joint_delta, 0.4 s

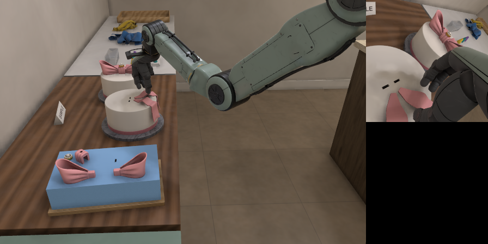R joints 14 40 71 -9 -77 10, 788 -198 1015, -6 -3 -100, 90 -44 -4, 44, tips 19 24 148, 31 86 150, 8 87 150, -14 50 73. Torso joints 735. Base. Camera 14 631 1523, 50 -70 -51, -82 -58 -1

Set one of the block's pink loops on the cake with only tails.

R447440639456409561500t501501500i500501500m500500500r500499506 B500500500
